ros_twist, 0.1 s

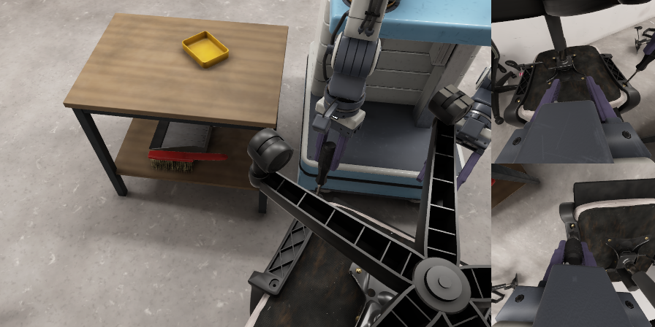R 652 -254 653, 13 -2 -99, 54 84 5, 27. L 679 -39 650, 79 -45 -42, -49 -87 0, 50. Camera 1136 -346 1288, -58 -9 -81, -14 99 -1

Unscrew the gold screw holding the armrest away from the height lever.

right_twist: {linear: {x: -0.004, y: 0.001, z: 0.003}, angular: {x: 0.21, y: -0.05, z: -1.73}}
right_gripper: {position: 0.000}
left_twist: {linear: {x: 0.000, y: 0.000, z: 0.000}, angular: {x: 0.00, y: 0.00, z: 0.00}}
left_gripper: {position: 0.050}
